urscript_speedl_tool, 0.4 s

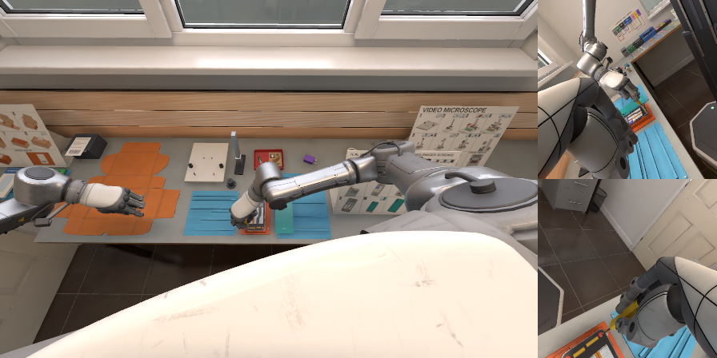R -83 719 229, 0 100 -2, -86 -1 -51, 4, tips 17 42 133, 26 62 135, 7 62 135, -11 36 73. L -409 598 217, 30 95 0, -95 30 0, 0, tips 23 -48 87, 19 -50 134, 6 -47 80, -11 -44 71. Base. Head -18 60. Camera 838, 0 87 50, 100 0 0

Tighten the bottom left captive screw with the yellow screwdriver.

speedl(in_tool([0.000, -0.001, 0.000, 0.06, 0.04, -2.00]), a=5) # right
rq_move(255) # right
set_thumb([0.000, 0.000, 0.000]) # right
set_index([0.000, 0.000, 0.000]) # right
set_middle([0.000, 0.000, 0.000]) # right
set_ring([0.000, 0.000, 0.000]) # right
speedl(in_tool([0.000, 0.001, 0.000, 0.00, 0.00, 0.00]), a=5) # left
rq_move(255) # left
set_thumb([0.000, 0.000, 0.000]) # left
set_index([0.000, 0.000, 0.000]) # left
set_middle([0.000, 0.000, 0.000]) # left
set_ring([0.000, 0.000, 0.000]) # left
set_base([0.000, 0.000, 0.000])
set_head([0.00, 0.00])
